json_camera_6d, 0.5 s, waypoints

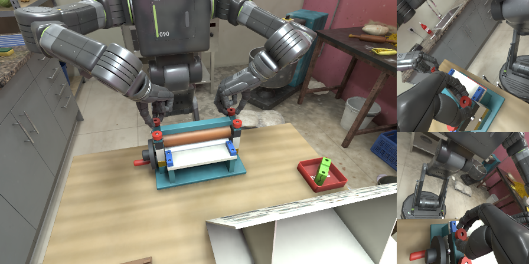R -121 -32 613, 1 77 64, 38 -60 71, 17, tips 13 31 123, 24 62 125, 7 64 125, -10 43 55, -22 42 51. L 97 -64 647, 1 77 64, 97 13 -18, 17, tips 16 -31 124, 23 -64 125, 6 -63 125, -10 -43 56, -22 -41 51. Base. Camera 1429, -1 -76 -64
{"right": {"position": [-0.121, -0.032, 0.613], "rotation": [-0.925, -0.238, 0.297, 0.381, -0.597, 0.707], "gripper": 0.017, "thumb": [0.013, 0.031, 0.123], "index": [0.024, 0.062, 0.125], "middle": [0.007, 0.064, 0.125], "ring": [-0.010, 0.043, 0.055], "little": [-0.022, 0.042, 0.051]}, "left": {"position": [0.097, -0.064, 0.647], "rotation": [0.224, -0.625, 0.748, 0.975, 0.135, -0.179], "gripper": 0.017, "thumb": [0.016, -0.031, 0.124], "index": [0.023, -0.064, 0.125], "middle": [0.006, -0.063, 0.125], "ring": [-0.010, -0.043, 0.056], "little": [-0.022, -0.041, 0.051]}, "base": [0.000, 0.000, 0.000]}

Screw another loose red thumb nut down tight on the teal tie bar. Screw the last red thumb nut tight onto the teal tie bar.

{"right": {"position": [-0.123, -0.032, 0.613], "rotation": [-0.204, -0.630, 0.749, 0.979, -0.144, 0.145], "gripper": 0.002, "thumb": [0.017, 0.045, 0.119], "index": [0.022, 0.055, 0.123], "middle": [0.006, 0.058, 0.123], "ring": [-0.010, 0.043, 0.055], "little": [-0.021, 0.041, 0.052]}, "left": {"position": [0.096, -0.062, 0.647], "rotation": [0.936, -0.238, 0.259, 0.351, 0.597, -0.721], "gripper": 0.002, "thumb": [0.016, -0.043, 0.120], "index": [0.022, -0.056, 0.123], "middle": [0.007, -0.058, 0.122], "ring": [-0.010, -0.043, 0.056], "little": [-0.021, -0.041, 0.052]}, "base": [0.000, 0.000, 0.000]}
